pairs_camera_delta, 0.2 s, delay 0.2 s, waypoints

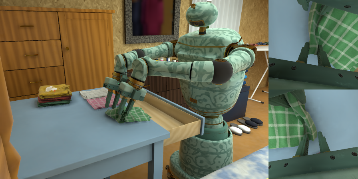R -109 74 915, -29 96 0, -80 -24 -55, 26. L -46 96 848, -39 91 16, 79 25 56, 23. Base. Camera 1204, -1 -95 -30

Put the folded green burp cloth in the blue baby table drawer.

R: position x=+16 y=-20 z=+1 rotation rx=+1.5 ry=+0.9 rz=-4.5 grip=-4 | L: position x=+13 y=-19 z=-5 rotation rx=+2.5 ry=+1.7 rz=-3.7 grip=-3 | base forward=+0 left=+0 turn_left=+0.0
